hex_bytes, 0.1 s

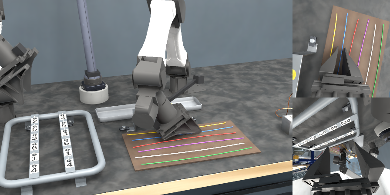R -343 394 959, 57 81 8, -3 -8 100, 75. L 136 508 964, 54 83 15, 25 1 -97, 17. Camera 1377, -1 39 92, 100 2 0

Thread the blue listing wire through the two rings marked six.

8008008008008008000008048018027FD808802C47
